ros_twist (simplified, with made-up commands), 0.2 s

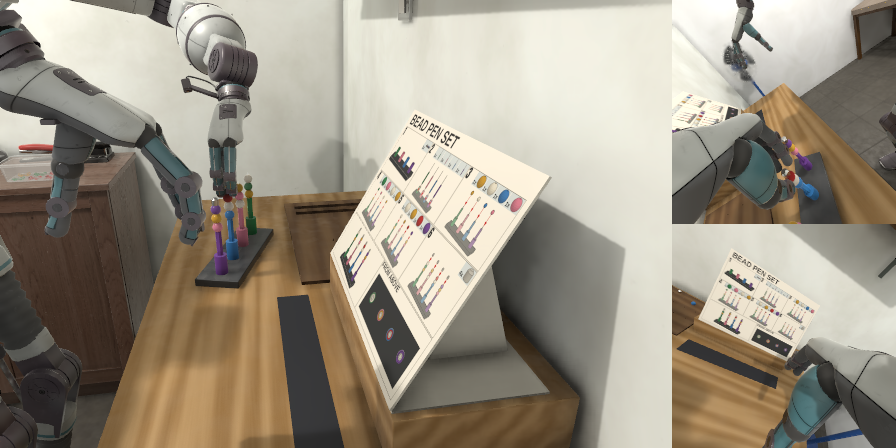R 488 -349 289, 0 0 -100, 100 0 0, 119, tips 21 -14 152, 30 130 154, 6 130 155. L 484 142 180, -1 1 -100, -15 99 1, 22, tips 21 -37 153, 34 -79 155, 9 -79 155. Base. Camera 720 -845 482, -1 93 -37, 100 1 -1

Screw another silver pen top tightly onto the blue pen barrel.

right_twist: {linear: {x: 0.000, y: 0.000, z: 0.000}, angular: {x: 0.00, y: 0.00, z: 0.00}}
right_gripper: {position: 0.119}
right_thumb: {thumb_x: 0.000, thumb_y: 0.000, thumb_z: 0.000}
right_index: {index_x: 0.000, index_y: 0.000, index_z: 0.000}
right_middle: {middle_x: 0.000, middle_y: 0.000, middle_z: 0.000}
left_twist: {linear: {x: -0.006, y: -0.001, z: -0.002}, angular: {x: 0.00, y: 0.01, z: 1.10}}
left_gripper: {position: 0.022}
left_thumb: {thumb_x: 0.000, thumb_y: 0.000, thumb_z: 0.000}
left_index: {index_x: 0.000, index_y: 0.000, index_z: 0.000}
left_middle: {middle_x: 0.000, middle_y: 0.000, middle_z: 0.000}
cmd_vel: {linear: {x: 0.000, y: 0.000}, angular: {z: 0.00}}
